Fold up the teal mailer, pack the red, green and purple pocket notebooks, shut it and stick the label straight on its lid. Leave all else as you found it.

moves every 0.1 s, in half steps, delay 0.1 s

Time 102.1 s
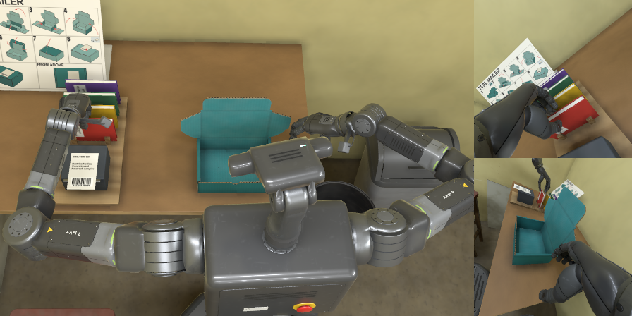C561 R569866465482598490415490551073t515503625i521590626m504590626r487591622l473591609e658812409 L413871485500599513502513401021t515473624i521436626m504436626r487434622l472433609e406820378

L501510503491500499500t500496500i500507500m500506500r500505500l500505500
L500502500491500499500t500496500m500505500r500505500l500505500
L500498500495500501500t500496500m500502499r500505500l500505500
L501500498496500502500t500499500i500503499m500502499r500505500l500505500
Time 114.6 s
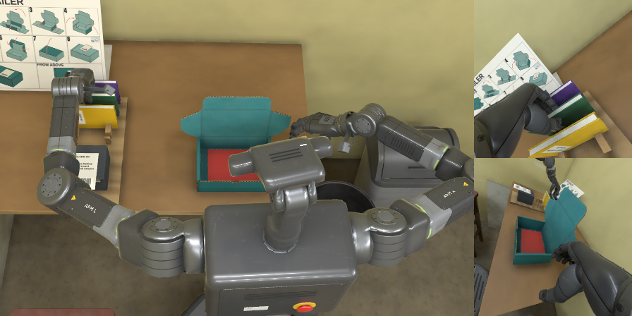C561 R569866465482598490415490551073t515503625i521590626m504590626r487591622l473591609e658811409 L413873508500600506502506400010t515467625i521442626m504442626r488442622l472440609e418821404

Lt502480492i500511495m500504497r500503499
Lt502481493i500509497r501505498
Lt502478491i499511496m501504498l500502499
Lt502476490i499512495m501505498
Lt502477491
L499490497r500505498l501501500
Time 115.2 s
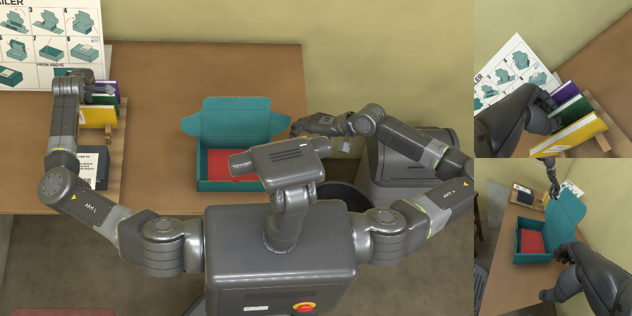C561 R569866465482598490415490551073t515503625i521590626m504590626r487591622l473591609e658811409 L413873508500600506501506400008t516466624i522443625m504443625r488443623l472445609e418822404

L499480497
L501458498
L502430497t502479492i499511496m500504498r501506497e484470500
L506410494
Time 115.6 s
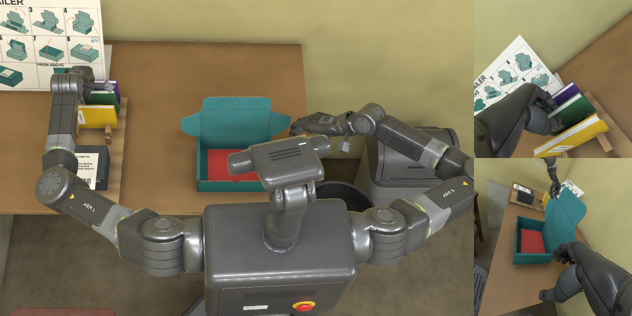C561 R569866465482598490415490551073t515503625i521590626m504590626r487591622l473591609e658811409 L412867508500600506502506400008t516466624i522443625m504443625r487443622l473446609e417819403

L510398494t502480492i499510496
L517392491t501480493m500503499r501503499
L525398482
L544428456503500499500
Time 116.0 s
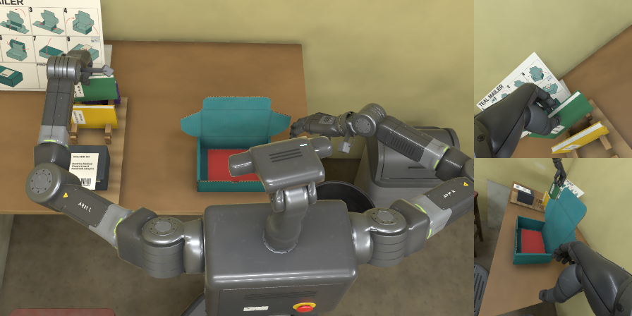C561 R569866465482598490415490551073t515503625i521590626m504590626r487591622l473591609e658811409 L415846506500600506502506400008t517465624i522442626m504443625r488445622l473446609e413812402

L565464429504500500500t500481493i499513496
L580492408504500500500
L588502401505500499500t499482493
L592510399507500500500t499483494i499512495
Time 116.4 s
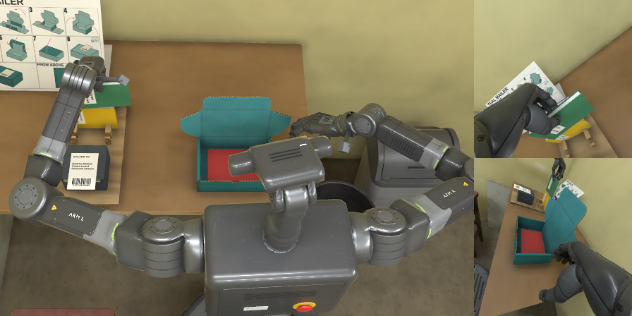C561 R569866465482598490415490551073t515503625i521590626m504590626r487591622l473591609e658811409 L430842490499599510502510401008t517465624i522442626m504443625r488444622l473446609e406811388

L592512399507500500500t499484494e474480434
L593514397505500499500i499511495m500503499
L593512401505500499500t499485494i499510496m500502499
L601514411505500499500t499483494i499511496
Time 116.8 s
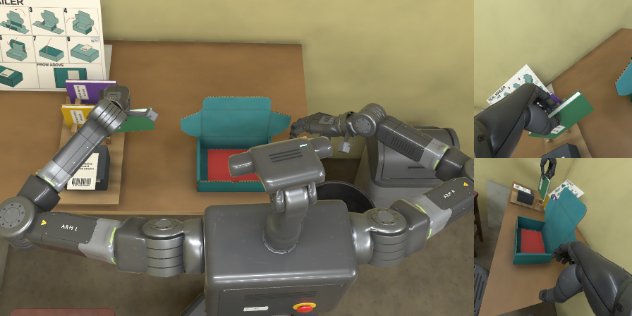C561 R569866465482598490415490551073t515503625i521590626m504590626r487591622l473591609e658811409 L449845470499599515503515401008t517465624i521442625m504443625r488444622l473446609e401807376

L606514430505500499500t499482493i499512496m500503499r500503498
L619518456505500499500t499480493
L626520479507500500500t499480492i499513495
L631520491510500499500e570594590
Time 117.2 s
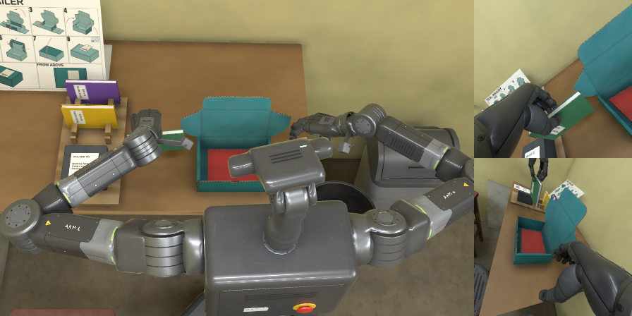C561 R569866465482598490415490551073t515503625i521590626m504590626r487591622l473591609e658811409 L471849460499598520503520402008t517465624i521442626m504443625r488444621l473446609e406818383

L635520491513500501500t499481493e583592591
L634518486520500502500t499482493i499512495
L629518481525502501500
L618520481527504502500r500502499
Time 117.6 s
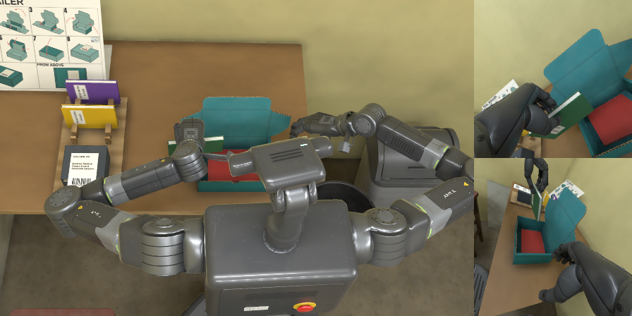C561 R569866465482598490415490551073t515503625i521590626m504590626r487591622l473591609e658811409 L499853458499594533503533406008t516465624i521442625m504443625r488444621l473446609e426837399

L601522485527504502500i499512496e584560526
L580524494526506504500
L559524498525510505500
L539520500520510505500
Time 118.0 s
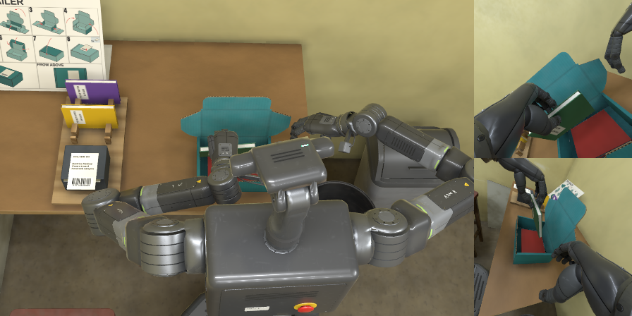C561 R569866465482598490415490551073t515503625i521590626m504590626r487591622l473591609e658811409 L517858457498586551496551414008t516465624i521442626m504443625r487444621l473446609e440847403

L524514498514508504500t498483494
L510504499
L503500499
hold
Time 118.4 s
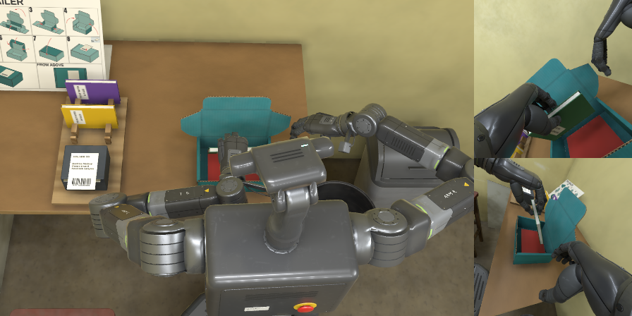C561 R569866465482598490415490551073t515503625i521590626m504590626r487591622l473591609e658811409 L520860458498584554494554416008t516465624i521442626m504443625r487444621l473446609e441849402

Lt498484495i499511496m500502499
hold
hold
hold
L496496500t498485494
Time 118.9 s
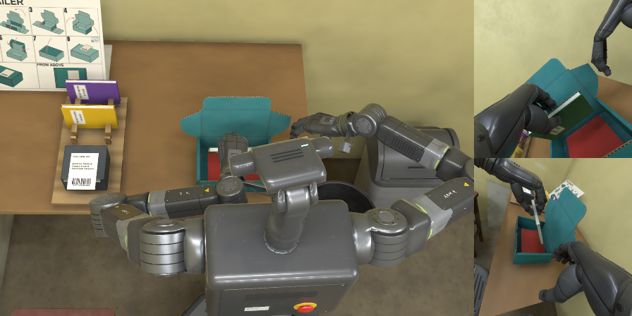C561 R569866465482598490415490551073t515503625i521590626m504590626r487591622l473591609e658811409 L520860458499584554494554416008t516465624i521442626m504443625r487444621l473446609e441849402

Lt498485495i500510496
L497498498t498486495
hold
Lt498484494i499511496
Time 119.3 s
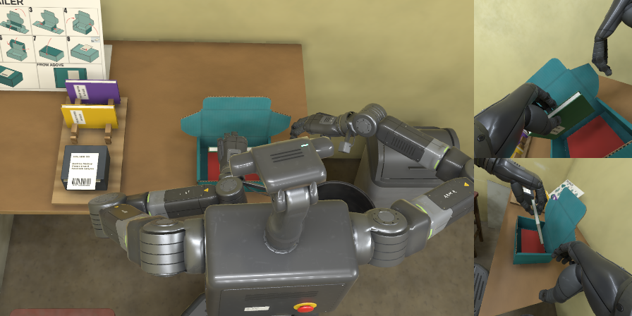C561 R569866465482598490415490551073t515503625i521590626m504590626r487591622l473591609e658811409 L520860458499584554494554416008t516466624i521442626m504443625r487444621l473446609e441848402

hold
L497506505503500499500t498483494l501501500
L498524515507502500500i499512496
L496544526512502500500t498483494m501503499r501503499e490500489
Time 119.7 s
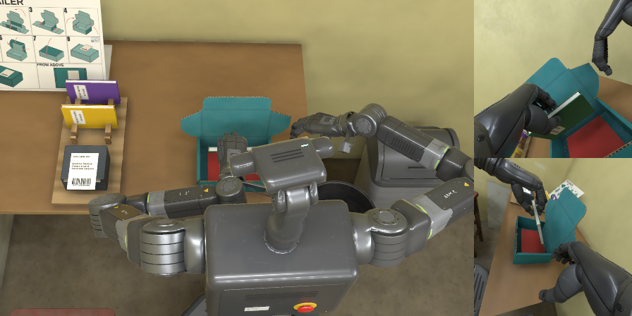C561 R569866465482598490415490551073t515503625i521590626m504590626r487591622l473591609e658811409 L520862459499583556493556417008t516465624i520442626m504442625r487444621l473446609e440849401

L497558533514504499500e491502488
L498558531517504498500e495506485
L499550518514502499500e500512484
L499536506513500498500e504512486
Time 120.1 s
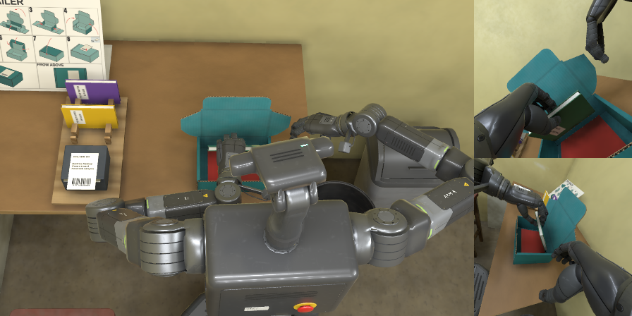C561 R569866465482598490415490551073t515503625i521590626m504590626r487591622l473591609e658811409 L519873466500577564492564424008t515465624i520442626m505443625r488444621l473446609e439850398

L498528499510500499500e504510489
L499516497507500500500t498484495i500511496m500502499l499500499
L499506497504500500500
hold
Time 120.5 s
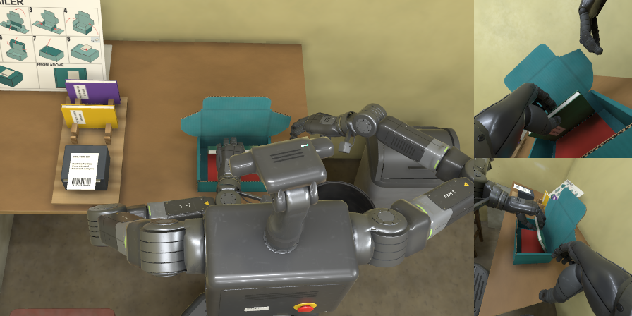C561 R569866465482598490415490551073t515503625i521590626m504590626r487591622l473591609e658811409 L519877466500573568492568427008t515465624i520442626m504442625r488444621l473447609e440851397

Lt499485495r500502499l500499500
hold
L498498499t499489496i500508497m500501499
L497500501494498499500t500496499i500503499m500501500r500501500
L499500502489494496500t500501500i500499500m500499500r501500500
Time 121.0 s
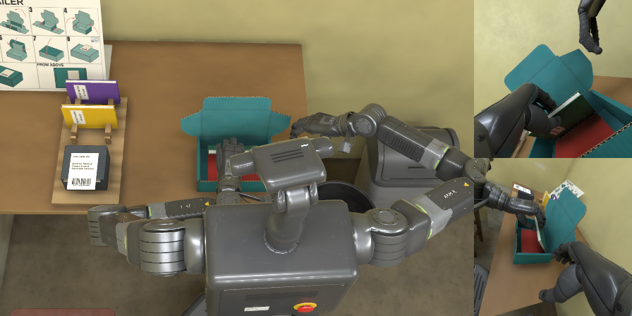C561 R569866465482598490415490551073t515503625i521590626m504590626r487591622l473591609e658811409 L519878466500574567493567426009t515466624i520442626m504442625r488444621l473446608e440851397

L498502503482490494500t500501500i500498500r500499500l500499500
L498506503475488495500t500501500i500498500m500498500r500498500l500498500
L497512501473490495500t500502500i500497500m500497500r500497500l500497500
L499516495473494495500t500505500i500493500m500494500r500493500l500493500
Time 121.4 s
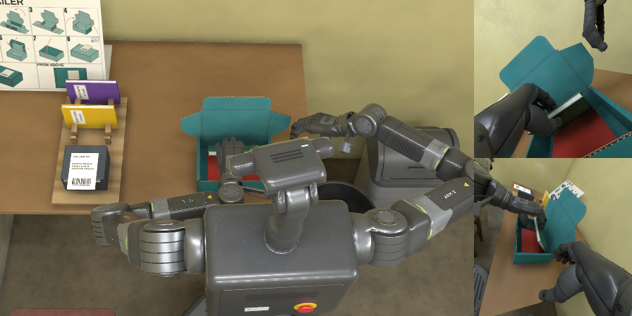C561 R569866465482598490415490551073t515503625i521590626m504590626r487591622l473591609e658811409 L519879466499584555501555416014t515468625i520440626m504440625r488442622l473444608e443852398

L497522489472496497500t500511500i500489500m500489500r500492500l500488501e504496509
L497524485470498499500t500513499i500490500m500489500r500491500l499485501
L498524483468500500500t499511499i501494500r500491500l500488500
L499524481463500499500t499507499l500493500
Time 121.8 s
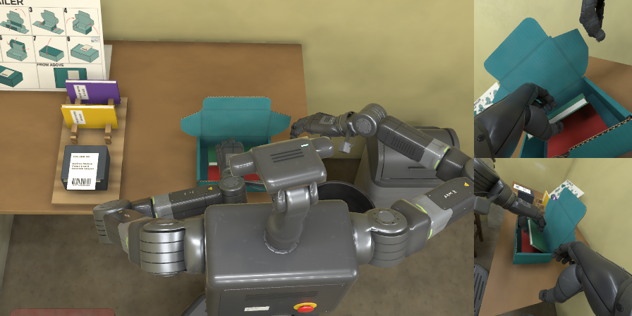C561 R569866465482598490415490551073t515503625i521590626m504590626r487591622l473591609e658811409 L519885463499593536503536407038t515482624i520429626m504429625r488431622l472429609e444852399

L500518484462500498500
L499512486459500499500t500500499
L498508487459500499500t500497500e508486526
L499504490459502499500t500495501
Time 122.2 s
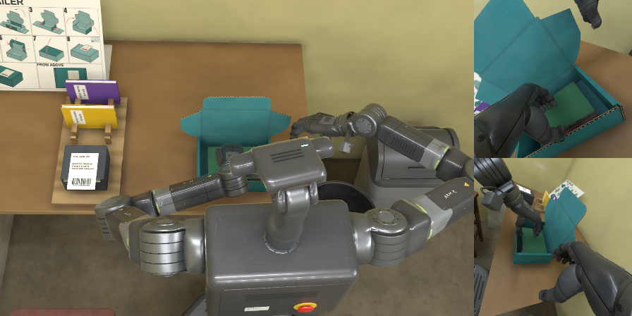C561 R569866465482598490415490551073t515503625i521590626m504590626r487591622l473591609e658811409 L519889459500600509503509400041t515484623i521428626m504428625r488428622l472426609e445850403

L499492495470502499500t500495501
L498480496482500499500
L493458496496500500500t500498500
L484436495504500500500t500499500
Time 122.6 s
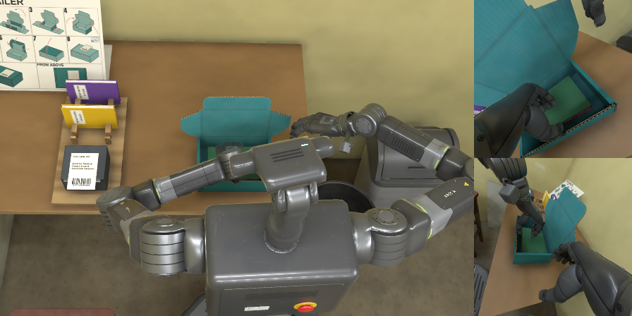C561 R569866465482598490415490551073t515503625i521590626m504590626r487591622l473591609e658811409 L519885457500600494502494400036t515479624i521428626m504428625r488428622l472426609e446848406

L464424490516500500500
L441422486523502500500
L407432485521504501500e406456463
L384442485516506500500e383438443
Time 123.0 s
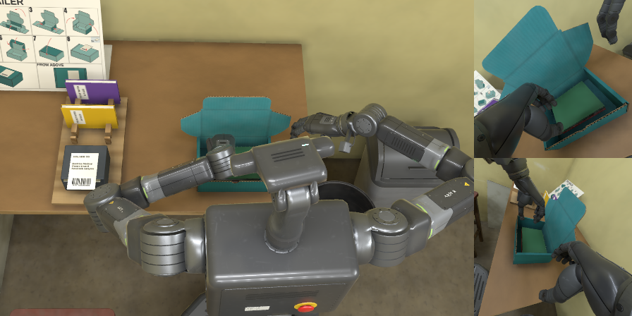C561 R569866465482598490415489551073t515503625i521590626m504590626r487591622l473591609e658811409 L508870456500600507501507400036t515479624i521428626m504428625r488428622l472426609e434842403

L369448486513508501500e372422422
L366452486512510500500
L369458506510508499500
L377466532507504500500
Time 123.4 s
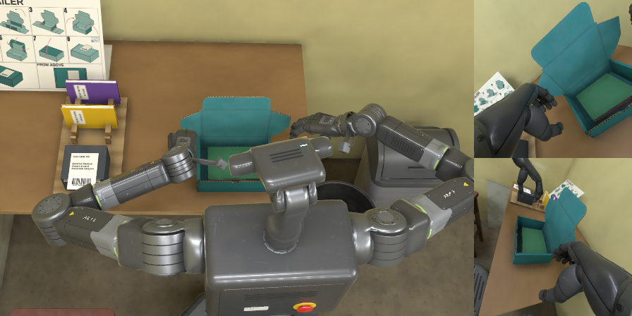C561 R569866465482598490415490551073t515503625i521590626m504590626r487591622l473591609e658811409 L481860455501599516495516401036t515479624i521428626m504428625r488428622l472426609e410824385

L387480570
L390490600502496501500
L394496614
L394496614500496500500
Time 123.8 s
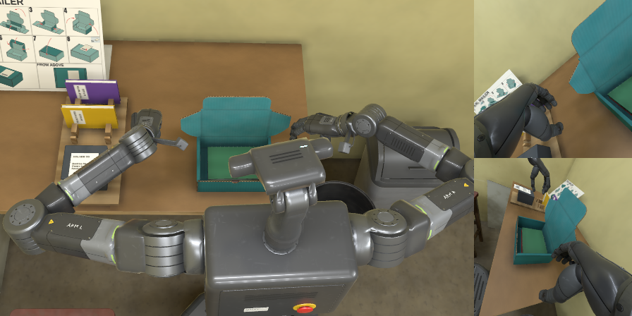C561 R569866465482598490415490551073t515503625i521590626m504590626r487591622l473591609e658811409 L458858473500599517496517402036t515479624i521428626m504428625r488428622l472426609e405815381

L394496614501496498500
L394496614501494498500e517498550
L395496615502494501500
L396496613
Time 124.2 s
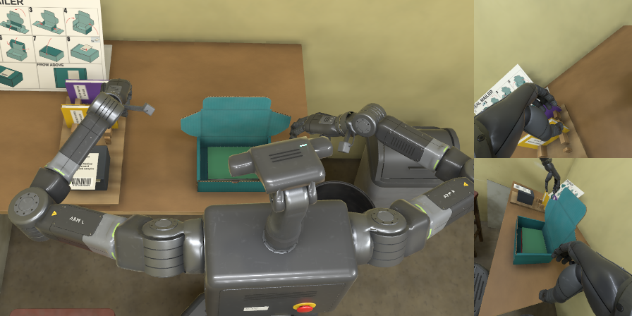C561 R569866465482598490415490551073t515503625i521590626m504590626r487591622l473591609e658811409 L433857499501599517500517401036t515479624i521428626m504428625r488428622l472426609e408815390

L405504602501496503500
L416512587
L432526564
L449538540
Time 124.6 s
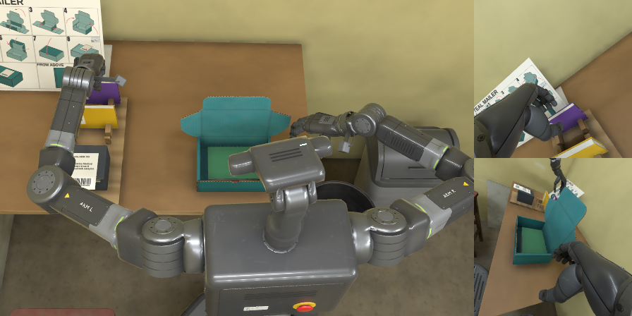C561 R569866465482598490415490551073t515503625i521590626m504590626r487591622l473591609e658811409 L418860515500599517501517401036t515479624i521428626m504428625r488428622l472426609e416816404

L464536525
L479528516
L490514508
hold
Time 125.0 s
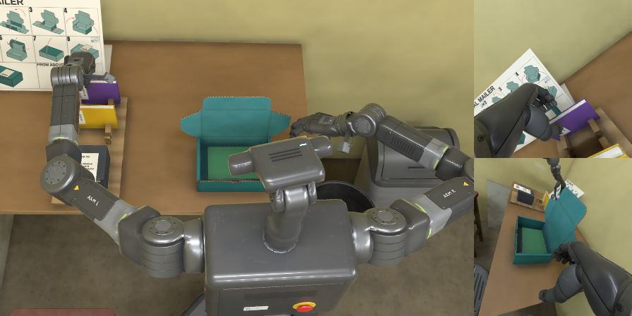C561 R569866465482598490415490551073t515503625i521590626m504590626r487591622l473591609e658811409 L412866519500599517501517402036t515479624i521428626m504428625r488428622l472426609e421817409

hold
hold
hold
hold
hold
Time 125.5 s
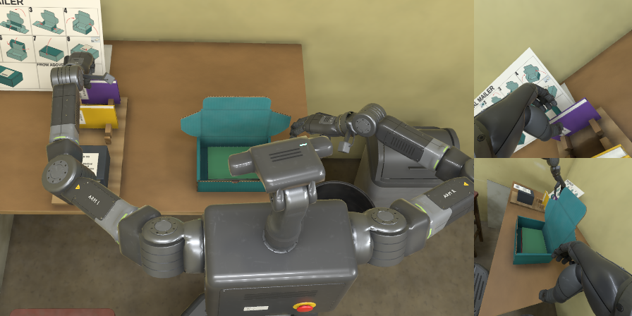C561 R569866465482598490415490551073t515503625i521590626m504590626r487591622l473591609e658811409 L412866519499598517501517402036t515479624i521428626m504428625r488428622l472426609e421817410

L504498498
hold
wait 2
L501504498498500499500t500495500i500507500m500505500r499505500l500505500
L501510498
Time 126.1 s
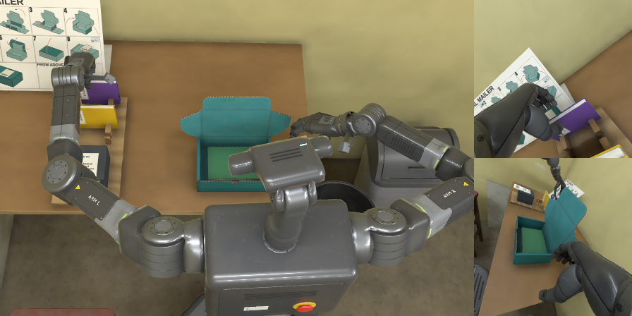C561 R569866465482598490415490551073t515503625i521590626m504590626r487591622l473591609e658811409 L412866519500598517501517402036t515479624i521428626m504428625r488428622l472426609e421818410

L502520501494500499500t500495500i500507499m500505500r500505500
L501528503491498499500t500496500i500507499m500505500r500505500l500505500
L501528503490498501500t500496500i500506500m500505500r500505500l500505500
L499522502490500501500t500496500m500505500r500505500l500505500
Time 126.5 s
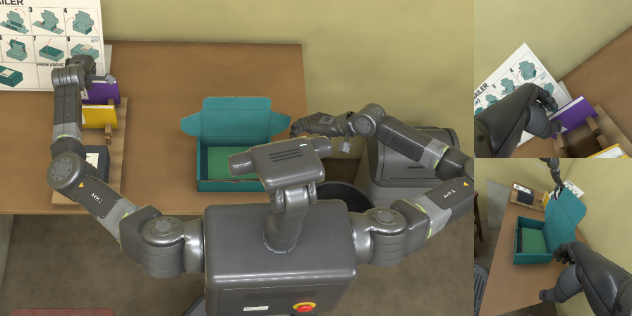C561 R569866465482598490415490551073t515503625i521590626m504590626r487591622l473591609e658811409 L412871519500599512502512401022t515473624i521438625m504434625r487435622l472433609e425818414

L500510500491500499500t500496500i500505500m500505500r500505500l500506500
L501502498493500500500t500496500i500505500m500505500r500505500l500506500
L501496498495500501500t500495500m500505500r500505500l500506500
L501498498t500495500i500500499m500505500r500504500
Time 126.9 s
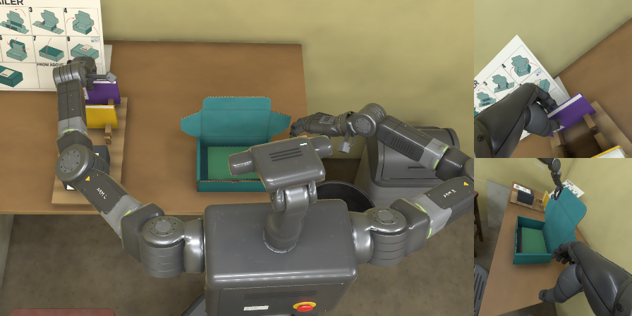C561 R569866465482598490415490551073t515503625i521590626m504590626r487591622l473591609e658811409 L412874519500600507502507400012t515468625i521442626m504441626r487441622l472440609e428817417

Lt500495498i499505498m500501499r500506500l500505500
Lt501485495i499510496m500503498r500503499l500504500
Lt502477491i499515495m500505497r501504498
Li499513495r501505498l501503499
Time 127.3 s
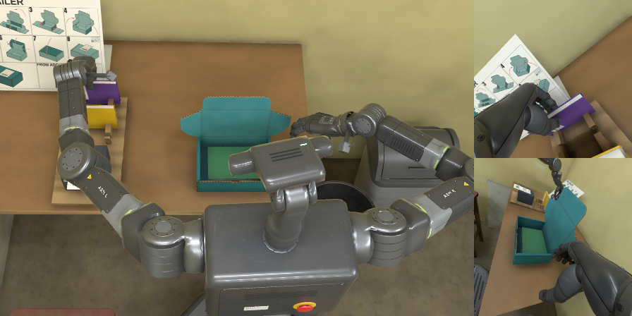C561 R569866465482598490415490551073t515503625i521590626m504590626r487591622l473591609e658811409 L412874520500600506501506400008t515467624i521444625m504443625r487444622l472444610e429817418

Lt503476491i499514495m500505498r501504499
L500496496i499513495r500503499
L499486497t502478491m500504498r500504498
L499470497t502479492i500512495
L501442498t502481493
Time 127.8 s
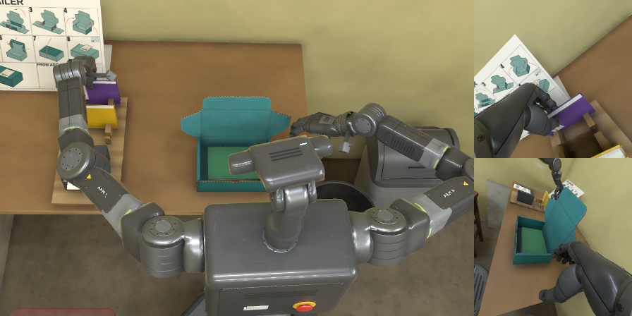C561 R569866465482598490415490551073t515503625i521590626m504590626r487591622l473591609e658811409 L412873520500600505501505400008t515467624i521444626m504443625r487444622l472445609e428816417

L502414497t502482494i499511496m500503499
L507398492r501503499l501501500
L511386493t501482494i499510496e475456492
L521386484r501501500e470456484
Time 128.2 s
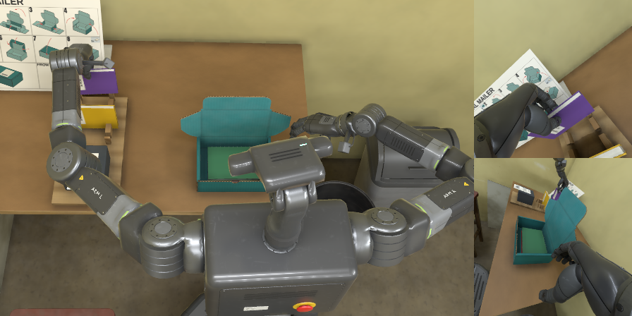C561 R569866465482598490415490551073t515503625i521590626m504590626r487591622l473591609e658811409 L413853519500600506502506400008t516466624i521443626m504444625r487445621l473446609e423810415

L531400472t500484495m500502499l500501500e465464473
L547436444503500499500i499511496
L561472420505500499500r500502499
L574496402505500499500
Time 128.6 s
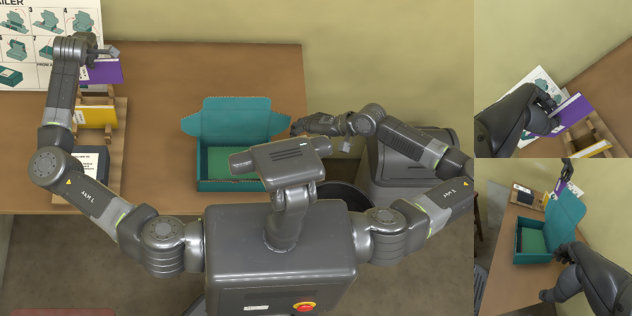C561 R569866465482598490415490551073t515503625i521590626m504590626r487591622l473591609e658811409 L424840507499600509502509400008t516467624i521443626m504443625r488445622l473446610e413806404

L582502393505500499500t500485495l500501499
L587506388505500499500
L588508387505500499500
L587508388505500499500
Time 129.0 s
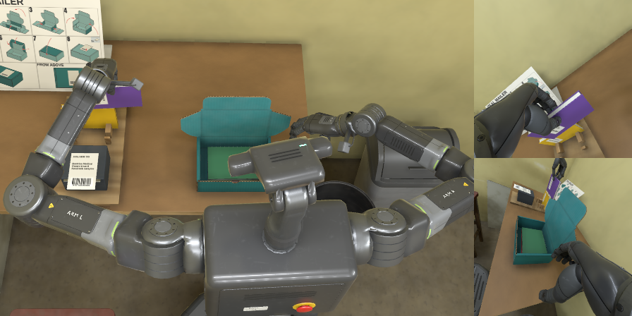C561 R569866465482598490415490551073t515503625i521590626m504590626r487591622l473591609e658811409 L438841487499599513502513401008t516467624i521443626m504444625r488445621l472447609e404806387

L587508388505500499500
L590508398505500499500
L598512409505500499500
L609516437504500500500e513526529
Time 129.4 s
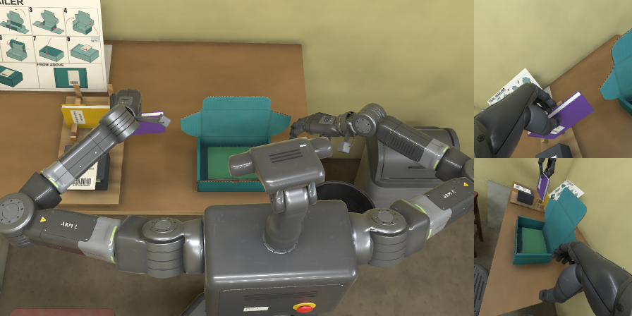C561 R569866465482598490415490551073t515503625i521590626m504590626r487591622l473591609e658811409 L456843467499598518503518402008t516467624i521443626m504444625r488445621l472447609e401805378

L625522462504500500500
L634524481509500501500t499485494l501500500
L636526485512500500500
L638526482518502501500
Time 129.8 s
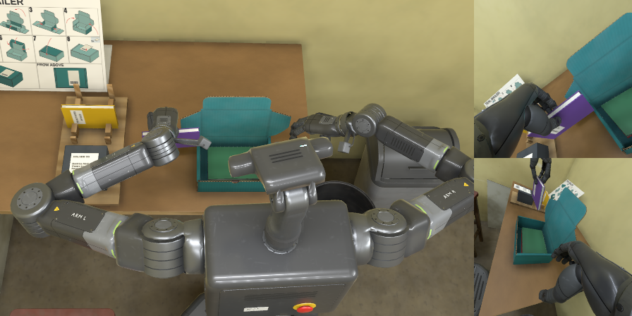C561 R569866465482598490415490551073t515503625i521590626m504590626r487591622l473591609e658811409 L483848461499597524503524403008t516467624i521443626m504444625r488445621l473446609e412819394

L633524476523502500500t499482494i500512496e600588575
L623524477528502500500t499480493i499513495e597578560
L610524479527504502500i499513495e595568544
L590524486527506505500t499481493e574552528
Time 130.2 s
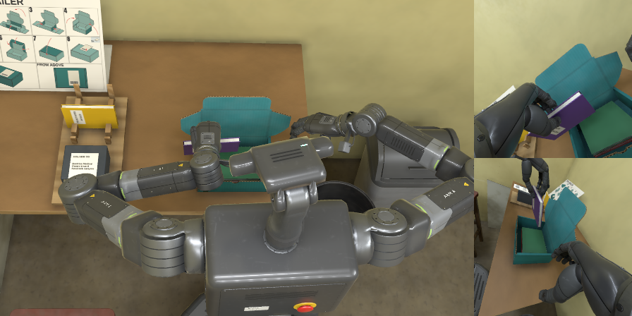C561 R569866465482598490415490551073t515503625i521590626m504590626r487591622l473591609e658811409 L508853458499591540501540409008t515466624i521443626m504443625r488445621l473446609e431836407

L568524491525510505500
L544518496520510505500
L529512498514508504500t499482494i500512495
L515506497508504502500
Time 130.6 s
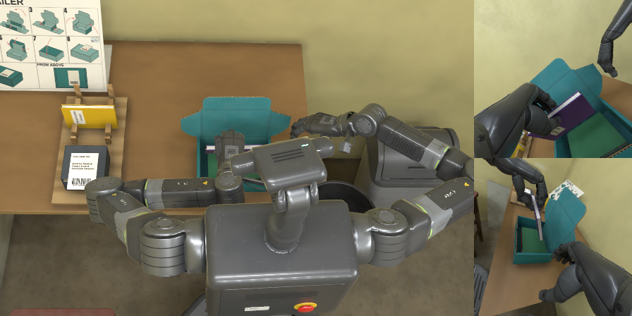C561 R569866465482598490415490551073t515503625i521590626m504590626r487591622l473591609e658811409 L519857457498585553494553415008t515466624i521444626m504443625r488445622l473446609e440842409

hold
hold
L498496499501500498500
hold
